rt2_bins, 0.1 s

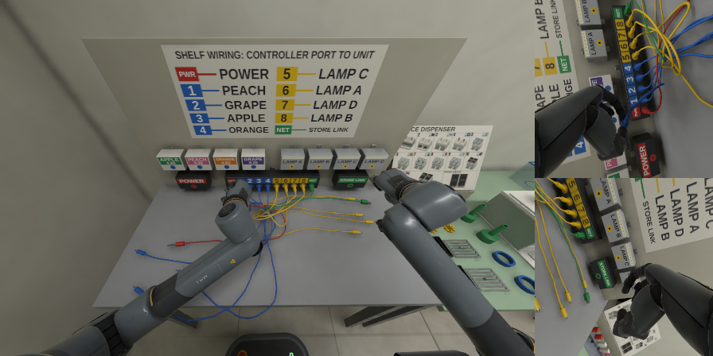R 473 -376 210, 26 -53 -81, 96 22 17, 16, tips 17 24 108, 26 68 109, 6 44 75, -13 40 67. L 536 116 150, 53 64 -56, -79 62 -4, 1, tips 15 -33 107, 25 -56 109, 6 -45 63, -14 -42 56. Base. Camera 132 -3 622, 71 -2 -70, -3 -100 0

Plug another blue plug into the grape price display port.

0 128 128 128 128 128 128 213 128 128 128 128 128 128 128 128 128 128 128 128 131 120 132 130 132 108 254 128 128 128 128 128 128 128 128 128 128 128 128 128 128 128
